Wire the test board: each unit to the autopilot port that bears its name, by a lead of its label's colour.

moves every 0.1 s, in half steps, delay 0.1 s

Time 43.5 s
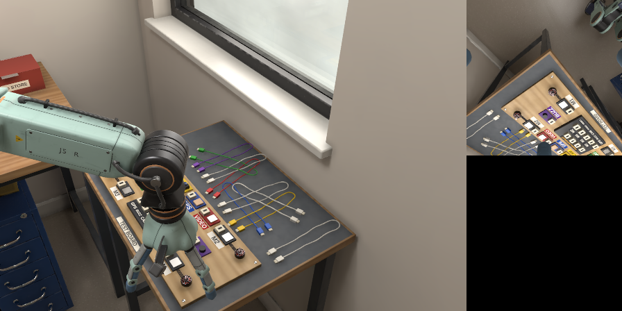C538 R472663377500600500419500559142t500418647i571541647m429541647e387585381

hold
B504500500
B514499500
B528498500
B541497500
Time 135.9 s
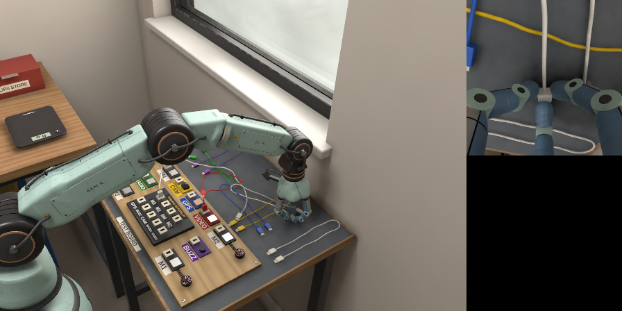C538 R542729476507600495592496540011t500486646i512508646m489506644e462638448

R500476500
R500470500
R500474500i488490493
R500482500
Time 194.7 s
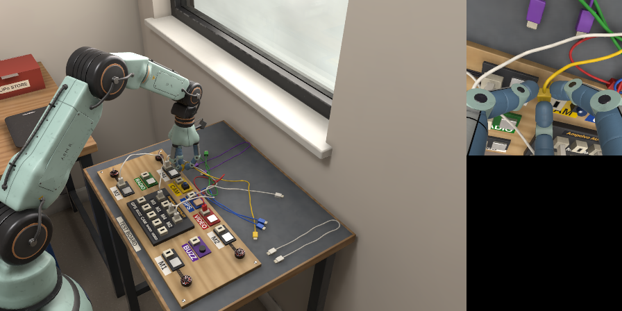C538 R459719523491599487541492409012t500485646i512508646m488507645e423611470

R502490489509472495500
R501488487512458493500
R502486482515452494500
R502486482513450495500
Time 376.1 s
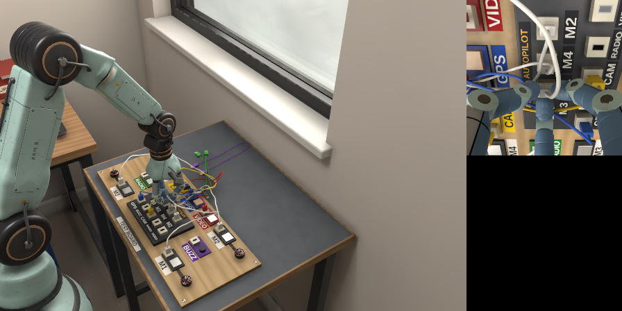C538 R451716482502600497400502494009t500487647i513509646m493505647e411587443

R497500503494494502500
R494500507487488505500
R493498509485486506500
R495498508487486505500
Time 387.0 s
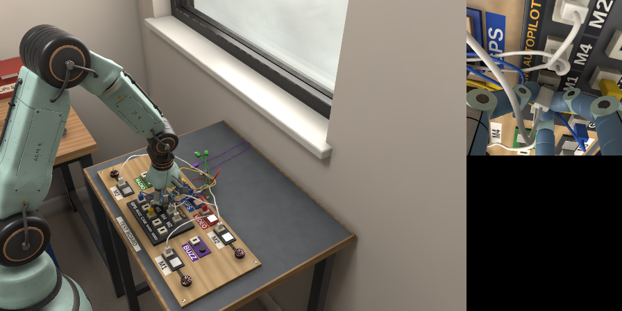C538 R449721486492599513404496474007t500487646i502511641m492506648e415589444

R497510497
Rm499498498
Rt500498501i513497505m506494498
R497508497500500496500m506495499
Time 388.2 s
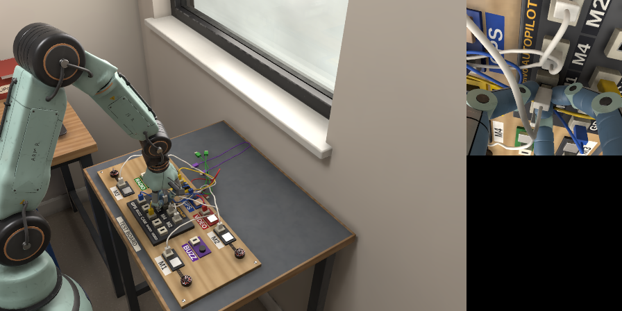C538 R448721486499599517403503476005t500487646i508510644m496502646e412588442

Rm498501502
Ri495494497m497502502
Rm496502502
Ri496493498m496502502
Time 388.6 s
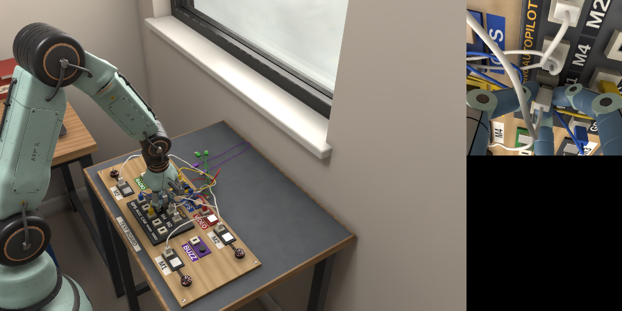C538 R448721486499599517403504476005t500487646i507511644m495503647e412588442

Rt500509496i497491498
Rm499500501
R498502501
hold
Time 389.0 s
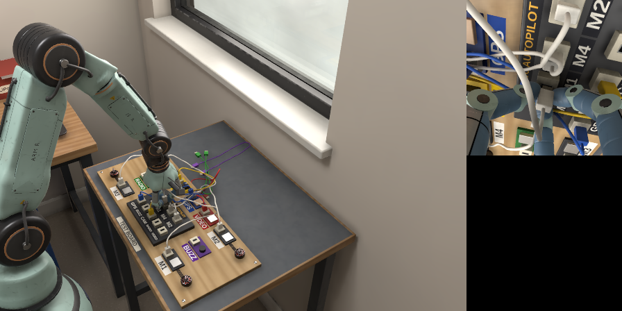C538 R448721486500599517403504476007t500488646i507512644m493504649e412588442

hold
R500498500
R502494499
R503492497
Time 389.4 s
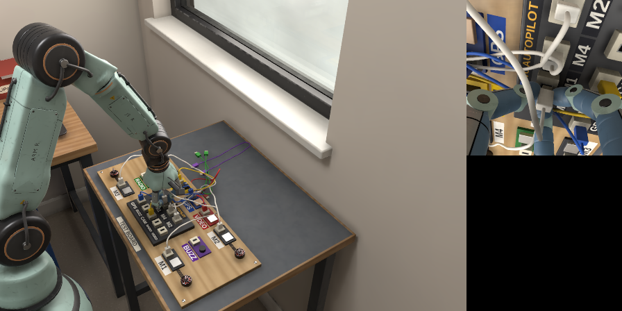C538 R448721486499599517403504476007t500488646i507512645m493504649e412587442

R505494492
R510498488
R511500485
R508502488
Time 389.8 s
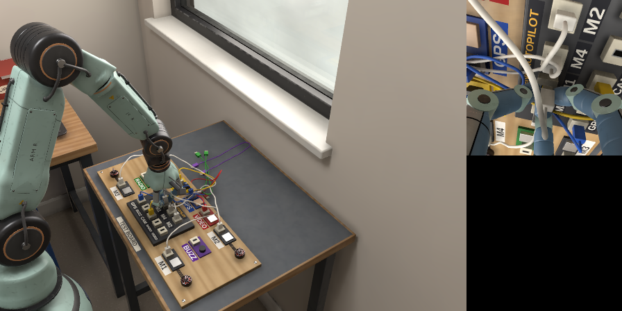C538 R450720484499599517403504476007t500488646i508512645m492504649e412587441

R505504492
R502504495
R502504499
hold
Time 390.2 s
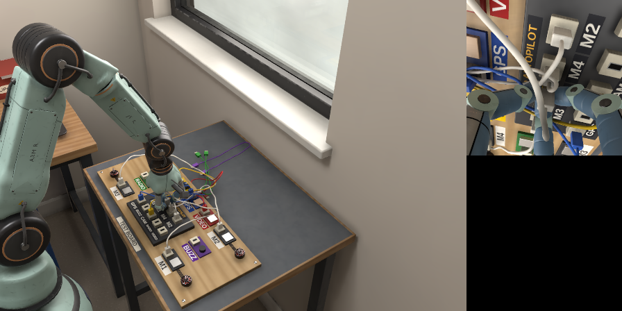C538 R451720482499599517403503476007t500488646i508512645m492504649e413587440

hold
Rt500494501i506499502m492505498
Rt500492501i508499502m489506497
Rt500492501i509498502m491505498
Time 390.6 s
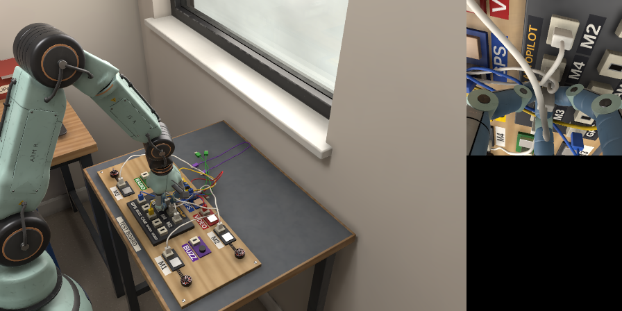C538 R451720482499599517403503476012t500485646i510512646m490506647e413587441

R499500498t500496501i506497501m496503500
Rt500501500i503497500
hold
R502498499
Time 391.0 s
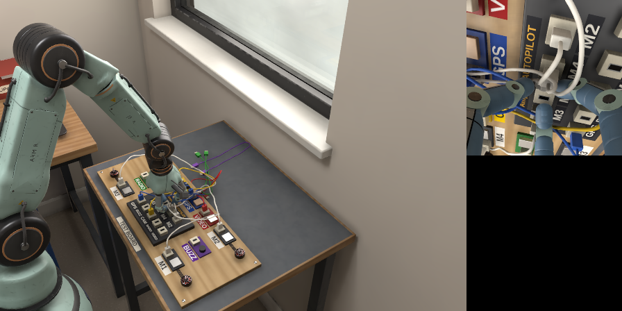C538 R451721482499599517403503476022t500480647i515511647m484509646e413587441

Ri503496500
R502498499
hold
Ri502495500
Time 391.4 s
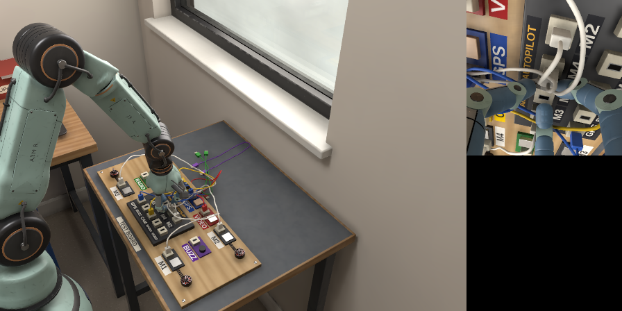C538 R451720482499599517403503476021t500482647i515511647m484509647e413587440

Ri503494499
hold
R502500499497502499500
R501500502493506498500i503493500
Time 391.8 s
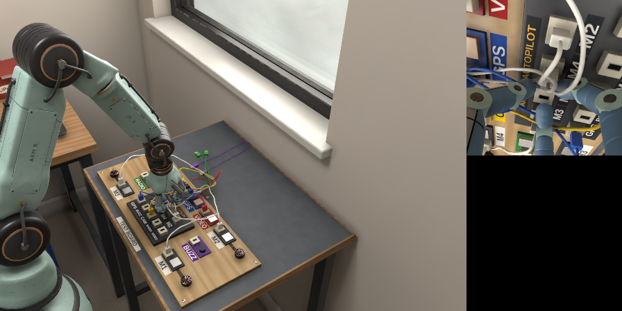C538 R451720482499599517403503476021t500482647i515511647m484509647e413587440

R500500504489508498500
R500500504486510497500i501497500
R504500505484512497500i500498500m500499500
R508498505484514497500
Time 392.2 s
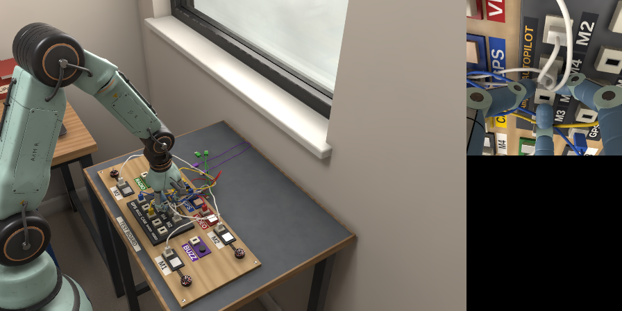C538 R451720482502600509402503482021t500482647i518506647m484510647e412588442

R510496505484514497500i499499500
R510498505484512497500i498499499
R508498505486510497500i498499499
R505498502490506497500i498499499
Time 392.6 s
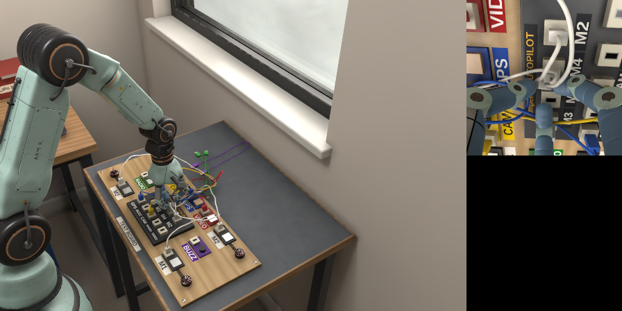C538 R453720483504600497400504492021t500482647i517508647m485509646e413589446

hold
hold
hold
R502500499503512501500
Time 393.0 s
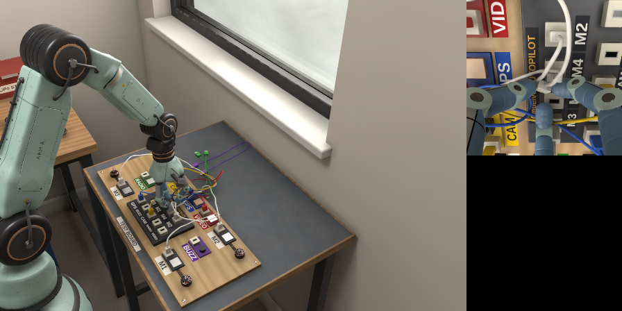C538 R453720483505600492400505494020t500482647i515508646m485509646e413590447

R505500496503526501500
R507498495503530501500i500499500
R505498496503532501500
R504498494503534501500
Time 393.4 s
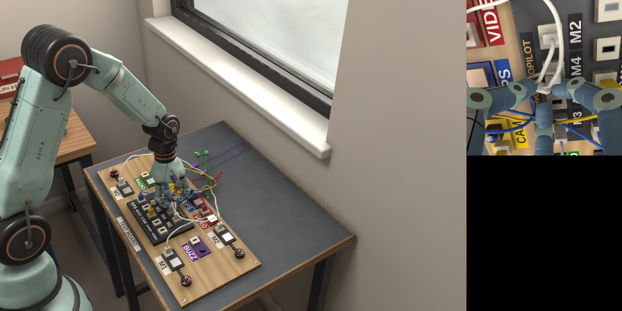C538 R454719483503600493401504510019t500482647i515508646m485509646e414590446

R504498492503530501500i501500500
R502500495503520501500
hold
R500500500i501500500
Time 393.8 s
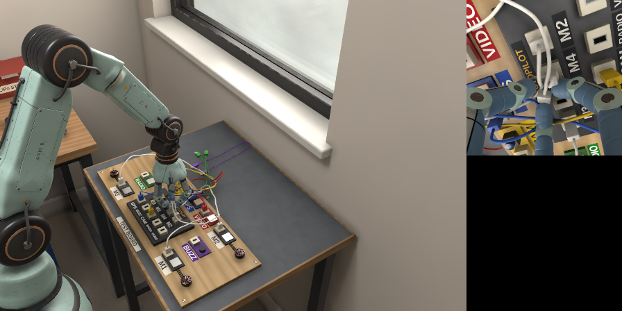C538 R455719482501600495405503531019t500482647i515508646m484509646e415590446

hold
hold
R501502502500506504500
R501502504499512509500
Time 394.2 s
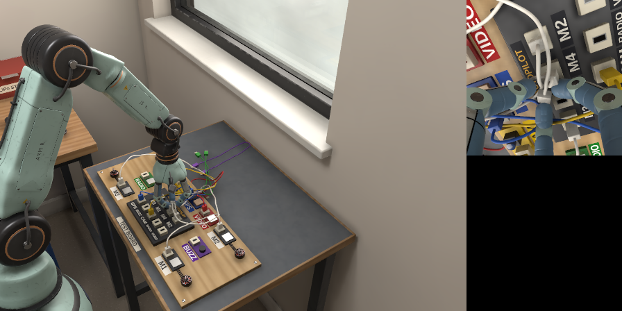C538 R455719482501600495405502531020t500482647i515509646m484509646e415590446

R502502506500514511500i501501501
R502500506501512508500
R501502502502506506500
R500502500501502502500i499500500
